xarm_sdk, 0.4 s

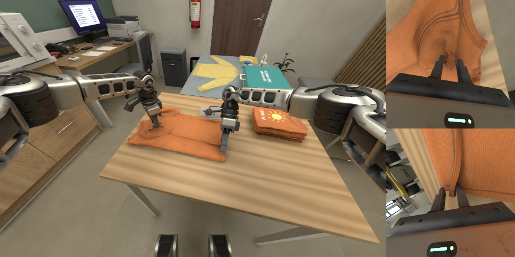R 428 -120 28, -60 14 -79, 77 -17 -61, 26. L 566 181 32, 0 0 -100, 85 53 0, 30. Base. Head 0 46. Camera 121 0 453, 70 0 -72, 0 -100 0
right.set_servo_cartesian([427.6, -119.5, 27.6, -142.1, -0.2, 77.3])
right.set_gripper_position(200)
left.set_servo_cartesian([566.0, 180.5, 32.4, 179.9, -0.2, 122.3])
left.set_gripper_position(234)
base.move(0.0, 0.0, 0.0)
head.move(0.1, 45.8)

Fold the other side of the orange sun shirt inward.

right.set_servo_cartesian([442.3, -123.0, 45.6, -142.2, -0.2, 77.3])
left.set_servo_cartesian([569.5, 179.7, 53.4, 179.9, -0.2, 122.3])
head.move(0.0, 45.6)
